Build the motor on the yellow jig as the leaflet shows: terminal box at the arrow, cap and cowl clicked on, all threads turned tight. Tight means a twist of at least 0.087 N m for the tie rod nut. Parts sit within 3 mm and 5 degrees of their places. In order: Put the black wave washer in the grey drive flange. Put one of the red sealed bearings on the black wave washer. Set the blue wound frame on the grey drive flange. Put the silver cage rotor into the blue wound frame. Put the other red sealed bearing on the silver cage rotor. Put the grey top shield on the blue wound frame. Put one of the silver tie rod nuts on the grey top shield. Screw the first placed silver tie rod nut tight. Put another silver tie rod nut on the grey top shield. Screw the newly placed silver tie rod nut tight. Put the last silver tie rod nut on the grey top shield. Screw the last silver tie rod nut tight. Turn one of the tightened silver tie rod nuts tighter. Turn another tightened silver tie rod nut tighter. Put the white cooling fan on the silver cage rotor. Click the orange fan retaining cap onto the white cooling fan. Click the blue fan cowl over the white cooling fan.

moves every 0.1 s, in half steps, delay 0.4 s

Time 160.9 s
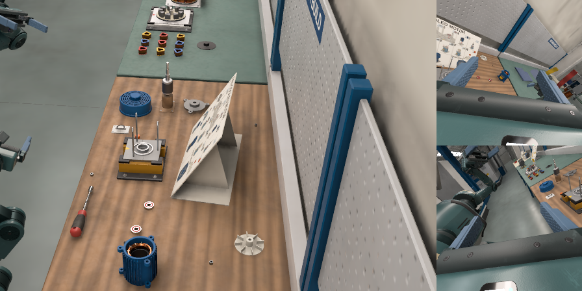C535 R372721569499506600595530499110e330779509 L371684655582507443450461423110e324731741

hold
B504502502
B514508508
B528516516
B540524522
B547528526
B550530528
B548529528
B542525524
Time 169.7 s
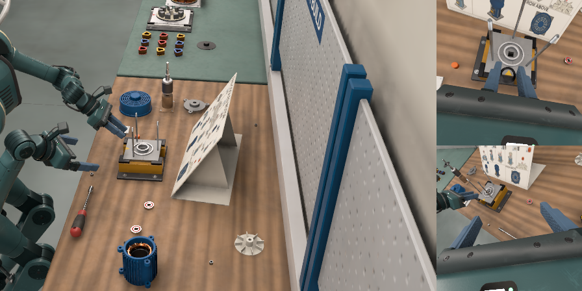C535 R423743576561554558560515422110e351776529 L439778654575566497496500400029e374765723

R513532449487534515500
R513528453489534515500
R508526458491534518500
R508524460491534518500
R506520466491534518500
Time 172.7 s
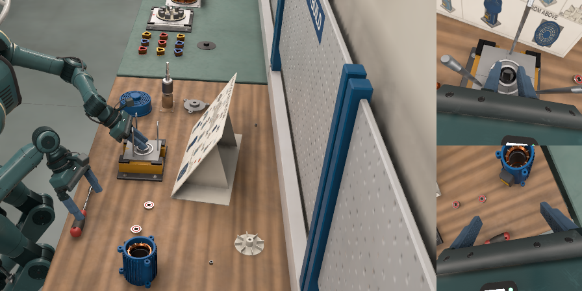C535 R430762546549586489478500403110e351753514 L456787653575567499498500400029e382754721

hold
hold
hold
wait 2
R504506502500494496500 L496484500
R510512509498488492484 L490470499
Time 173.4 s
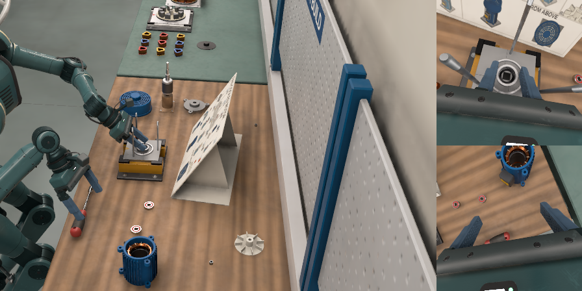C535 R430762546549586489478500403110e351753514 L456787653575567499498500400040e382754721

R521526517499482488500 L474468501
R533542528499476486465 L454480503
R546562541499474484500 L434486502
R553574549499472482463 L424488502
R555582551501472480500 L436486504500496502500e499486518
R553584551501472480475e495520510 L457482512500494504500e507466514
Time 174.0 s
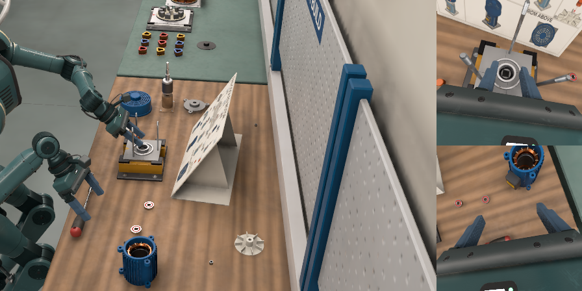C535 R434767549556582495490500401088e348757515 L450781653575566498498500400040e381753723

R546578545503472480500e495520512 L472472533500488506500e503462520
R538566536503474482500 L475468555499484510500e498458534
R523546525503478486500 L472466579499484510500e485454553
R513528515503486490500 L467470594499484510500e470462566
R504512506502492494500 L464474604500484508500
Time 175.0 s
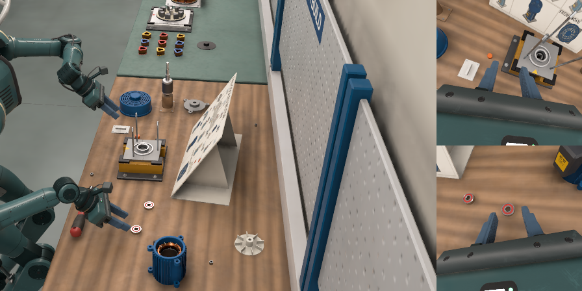C535 R451794566572566520526500403045e345765519 L428769678567573510515499401040e375741742

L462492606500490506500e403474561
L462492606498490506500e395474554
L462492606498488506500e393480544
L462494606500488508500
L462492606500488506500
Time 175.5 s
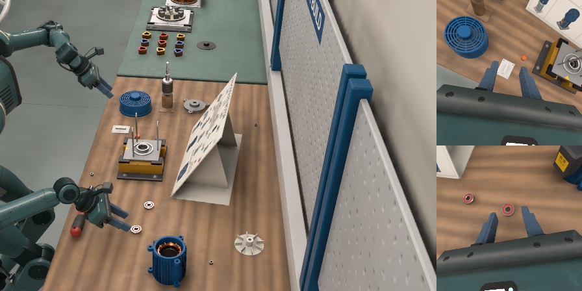C535 R451794566572566520526500403045e345765519 L418766706562577516526499403040e354738762

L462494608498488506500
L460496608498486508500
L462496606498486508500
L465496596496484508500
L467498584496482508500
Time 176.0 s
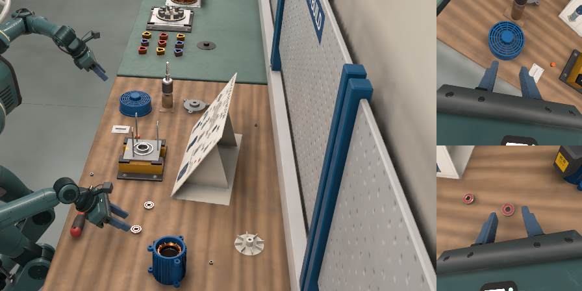C535 R451794566572566520526500403045e345765519 L407764737555581521536500407040e321730774

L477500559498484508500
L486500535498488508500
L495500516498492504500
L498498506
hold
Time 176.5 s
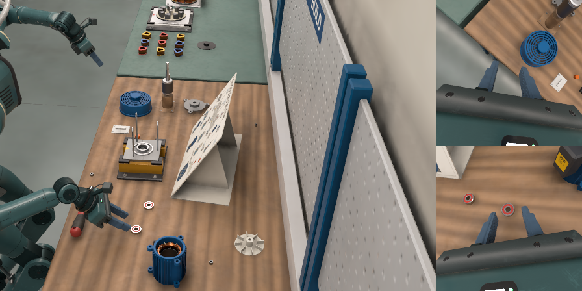C535 R451794566572566520526500403045e345765519 L399763759547585525548499412040e305725773

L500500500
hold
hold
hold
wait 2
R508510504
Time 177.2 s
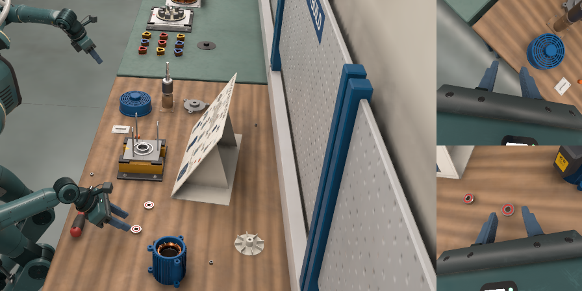C535 R451794566572566520526500403045e345765519 L398763762543586526552500415040e304724773

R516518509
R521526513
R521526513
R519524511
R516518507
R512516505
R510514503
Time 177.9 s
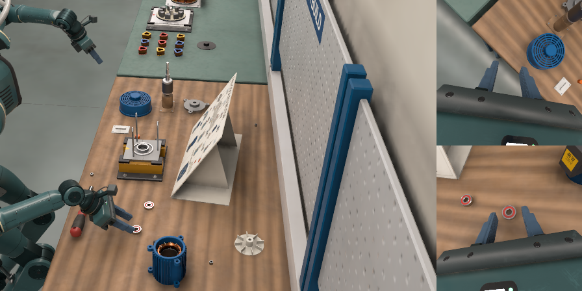C535 R454798568572566520526500403045e348767521 L398763762543586526552500415040e304724773

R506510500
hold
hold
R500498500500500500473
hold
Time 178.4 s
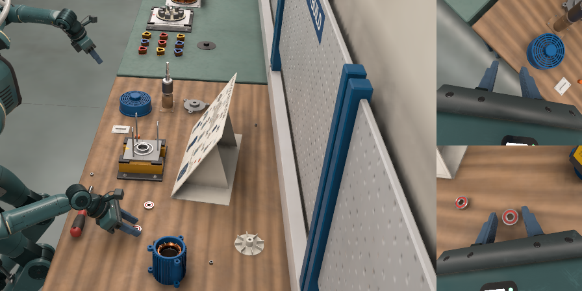C535 R458803569572566520526500403045e352770523 L398763762543586526552500415040e304724773

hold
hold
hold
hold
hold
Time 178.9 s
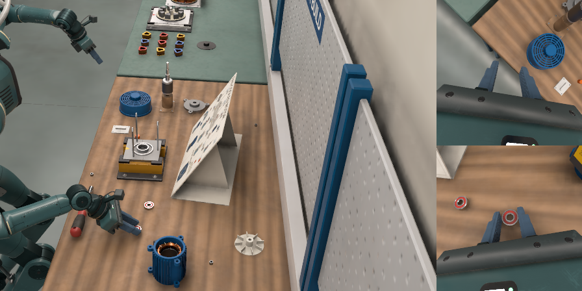C535 R458803569572566520526500403030e352770523 L398763762543586526552500415040e304724773

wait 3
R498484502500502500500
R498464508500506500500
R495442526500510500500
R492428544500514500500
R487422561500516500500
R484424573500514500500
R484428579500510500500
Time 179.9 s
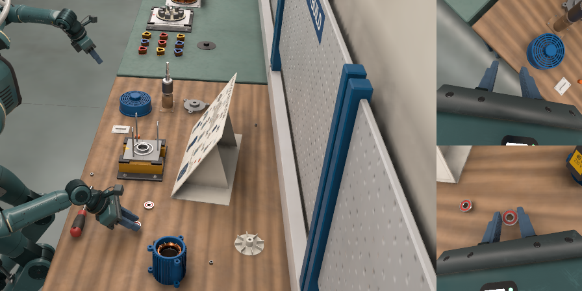C535 R458796571573566517522500403030e353770524 L398763762543586526552500415040e304724773

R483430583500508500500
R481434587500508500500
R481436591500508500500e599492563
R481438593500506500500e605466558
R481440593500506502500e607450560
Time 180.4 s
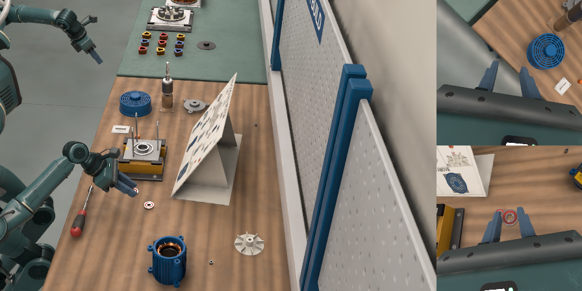C535 R453776590575566509511500401030e370775534 L398763762543586526552500415040e304724773

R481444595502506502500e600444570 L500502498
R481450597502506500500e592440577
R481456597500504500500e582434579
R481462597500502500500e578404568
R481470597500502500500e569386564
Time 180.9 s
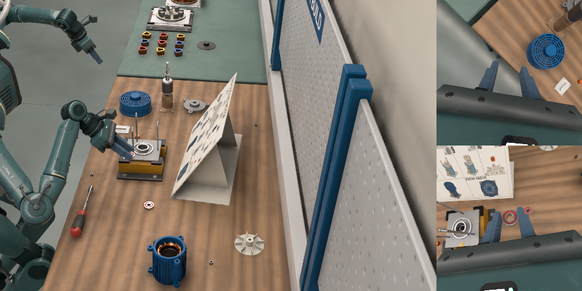C535 R448760614575566504505500400030e397767551 L398763762543586526552500415040e304724773

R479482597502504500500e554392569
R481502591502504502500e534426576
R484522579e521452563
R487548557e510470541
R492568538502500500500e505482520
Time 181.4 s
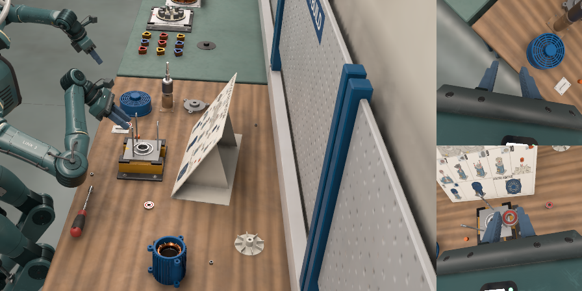C535 R443752637575566501501500400030e413749567 L398763762543586526552500415040e304724773

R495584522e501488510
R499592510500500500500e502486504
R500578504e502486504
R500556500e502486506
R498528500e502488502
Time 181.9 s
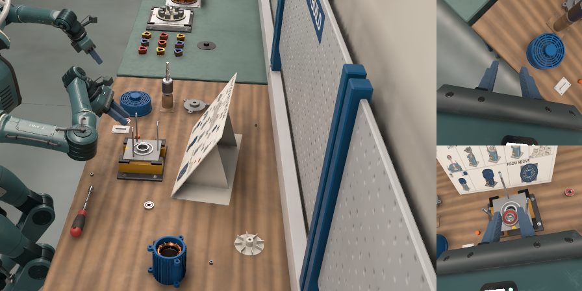C535 R440766653574567500499501400030e419735581 L398763762543586526552500415040e304724773

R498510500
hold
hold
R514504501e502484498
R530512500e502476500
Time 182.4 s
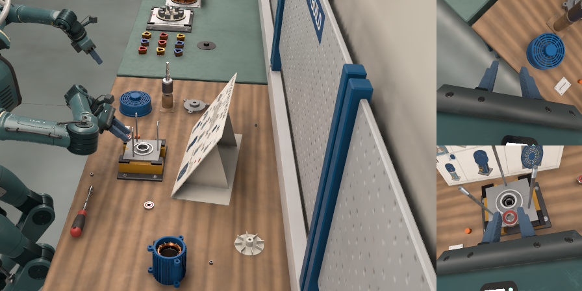C535 R440779654574567500499500400030e419732582 L398763762543586526552500415040e304724773

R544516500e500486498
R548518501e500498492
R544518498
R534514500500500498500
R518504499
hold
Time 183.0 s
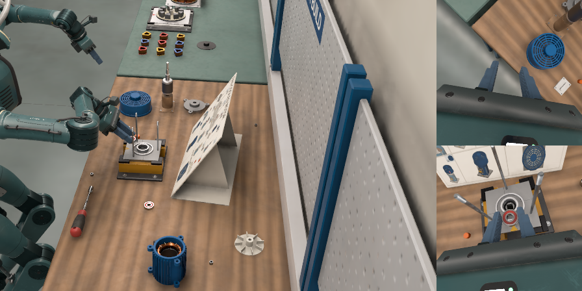C535 R445781654574567499499500400030e419729582 L398763762543586526552500415040e304724773

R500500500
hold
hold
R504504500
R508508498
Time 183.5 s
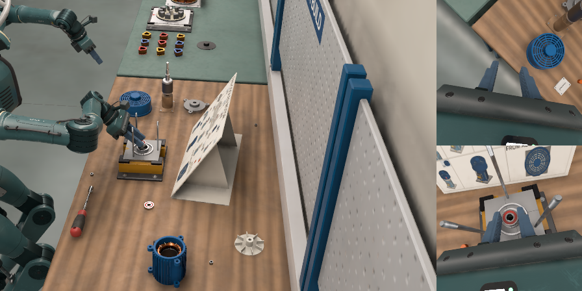C535 R452783654575567500499500400030e419730581 L398763762543586526552500415040e304725773

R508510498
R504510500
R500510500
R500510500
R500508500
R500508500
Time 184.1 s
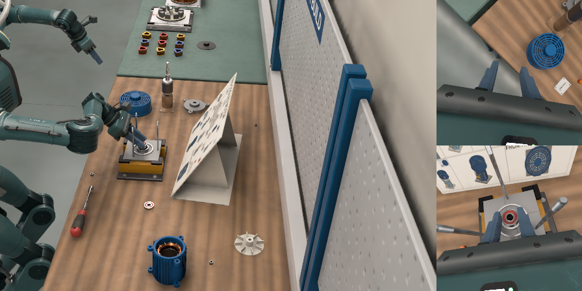C535 R454785654575567499499500400030e419731581 L398763762543586526552500415040e304725773

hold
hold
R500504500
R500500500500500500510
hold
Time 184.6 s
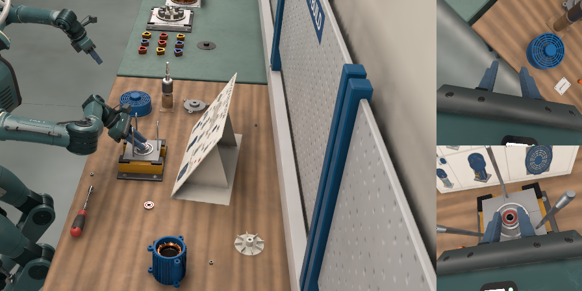C535 R454787654575566500499501400030e419732581 L398763762544586526552500415040e304725773

hold
hold
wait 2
R496486500 L486500507500496500500
R492472500 L469500514500492500500
R476468499 L447500523500488500500
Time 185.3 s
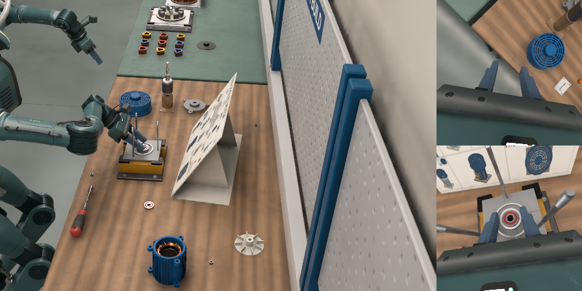C535 R454787654575566500499501400040e419732581 L398763762543586526552500415040e304725773

R456476500 L430500530500488500500
R436484502e501490510 L422500534500488500500
R424486504e501484524 L424500532500488502500
R436488502e501470522 L441500525500488502500e443478473
R458486502e499456522 L461500518500490500500e461498482
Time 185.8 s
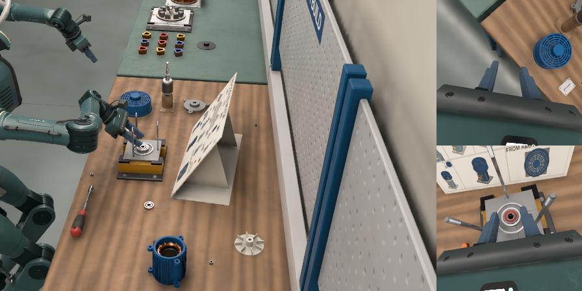C535 R450782654575566500499501400040e419730581 L390763766542586529558500418040e298722772

R480470501e499448514 L481502509e482506491
R494446500e498450500 Le494500498
R498422500e496454494
R500404500e495446488
R500398500e491438489
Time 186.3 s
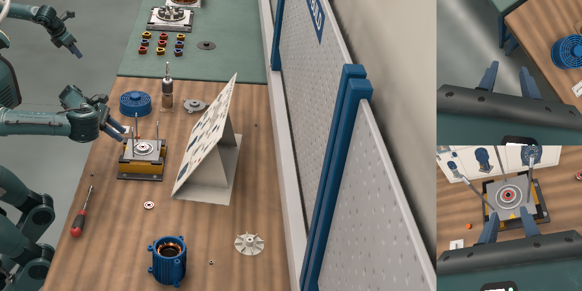C535 R435778654575566500499501400040e420724586 L375763772539586533565500424040e280716765

R502406500e484424493
R500428500e486440493
R500452500e490464495
R500478500e496486498 L500500500
R502492500
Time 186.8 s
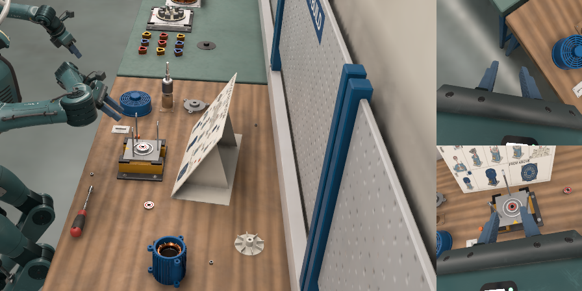C535 R435755654575566499499500400040e418710584 L375763772538586533565500424040e279716765

hold
hold
hold
hold
hold
hold
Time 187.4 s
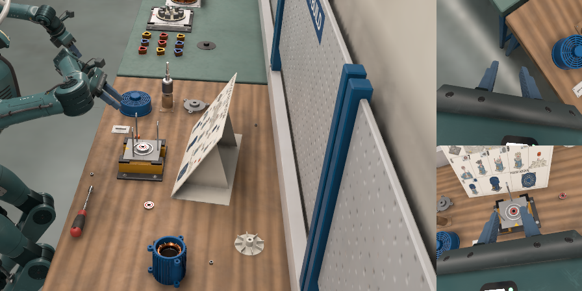C535 R435747654575566499499500400040e416701583 L375763772538586533565500424040e279716765

hold
B503501497
B514504487
L500500502 B529509472
L504502502 B543512459
B552515451
B557516448
B555515448
B549513454
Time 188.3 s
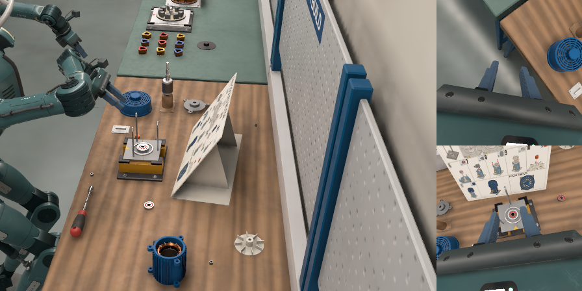C535 R442746652575566495493500400040e421701582 L388763773540586531561500421040e297715772

B538511464
B523507478
hold
hold
hold
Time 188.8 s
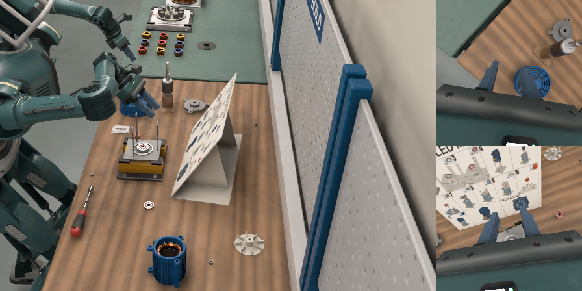C535 R467747643573566483477500403040e433701578 L434763772544586524547500412040e338716785

hold
hold
hold
R498500496502504504500
R499504488504508508500e494488496
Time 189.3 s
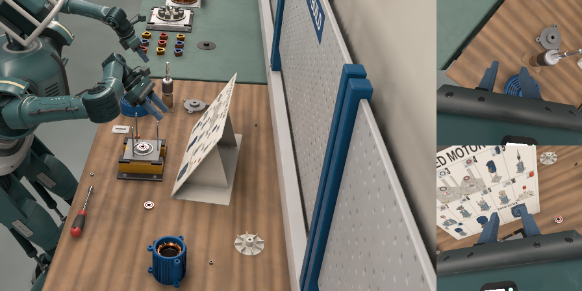C535 R472747640573566480473500404040e436701576 L443763770546586522544500410040e349715787

R502506470505514514500e487480481
R503508448507520520511e484488465
R506510422509524523500
R509514402509522523518
R512516392509520521500
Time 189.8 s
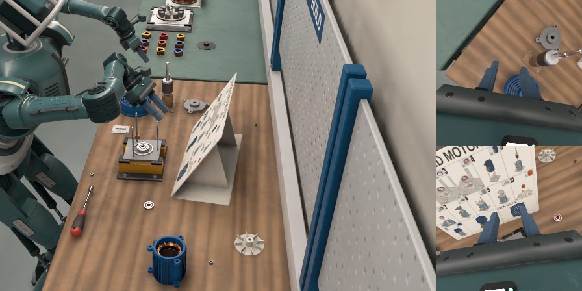C535 R472747639570568479471501404040e435700576 L443763770546586522544500410040e349715787

R512516392509520517508
R512514394509518515500
R512514394509516515508
R512516392509516515500e449518435
R512516392509516513507e449516443
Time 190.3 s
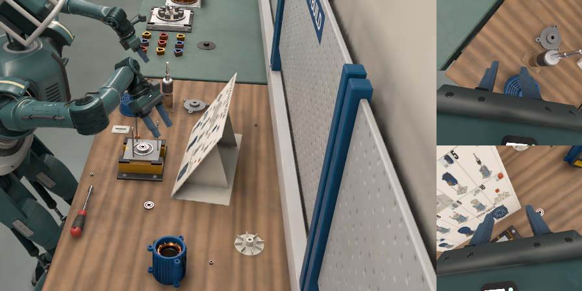C535 R474750618551581473453500412060e429702560 L444763770546586522544500410040e349716787

R512516394509514513500e451518449
R514518395509514513507e456522458
R514520395509514511500e458518464
R512520394509516511508
R512520396509516511500
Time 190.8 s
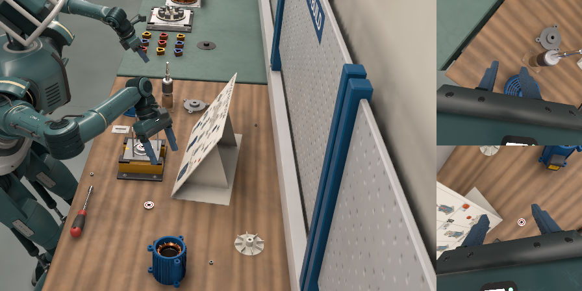C535 R477754590536589474440501420083e416707541 L444763770546586522544500410040e349715787

R512522396511516513507
R512526396511516513500
R514528399513518511500
R513532403515520511500
R511534406517522513500
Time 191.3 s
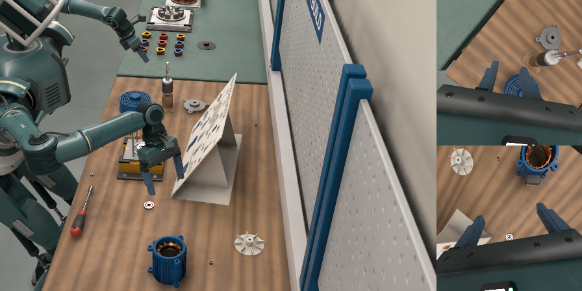C535 R481759562523595478430501429098e406712532 L443763770546586522544500410040e349716787

R508538424517522513500
R505538448517520511500
R502530470514516509500
R501520486510512507500
R502510496
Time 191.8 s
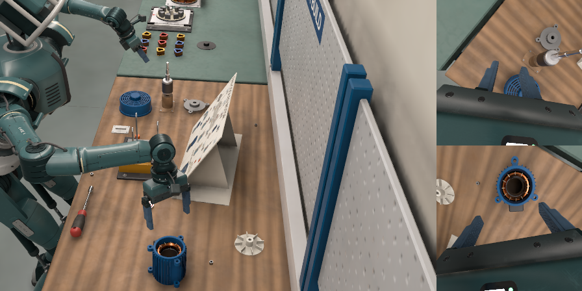C535 R484767536509599489418501442105e404717531 L443763770546586522544500410040e349716787

hold
hold
hold
R500516498
R500534496500502500500
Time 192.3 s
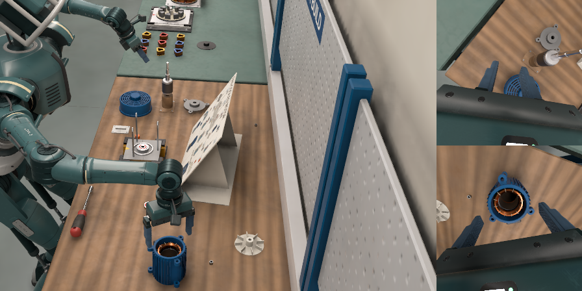C535 R485774528501600499412500453105e409719533 L444763770546586522544500410040e349716787

R500548496
R502550498
R500552500
R500550500
R500546500e504510502
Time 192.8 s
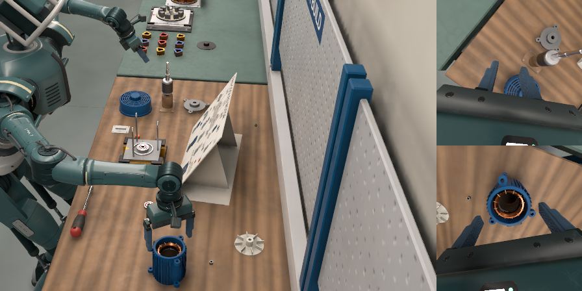C535 R485777527501600499411500454105e409721533 L443763770546586522544500410040e349716787

R500538500
R500520500
hold
R500500500
R500500500500500500468
